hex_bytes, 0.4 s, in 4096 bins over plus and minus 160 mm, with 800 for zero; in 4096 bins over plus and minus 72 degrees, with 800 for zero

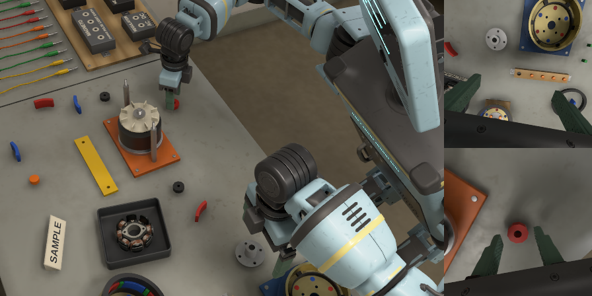R -43 994 1000, 0 100 1, 22 -1 98, 49. L 147 811 467, -1 100 0, 41 1 -91, 110. Base. Camera 1029, 7 76 64, 100 -9 0

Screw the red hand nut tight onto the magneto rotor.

7FF7FD8D0800800800DB8800800800800800800000800800800
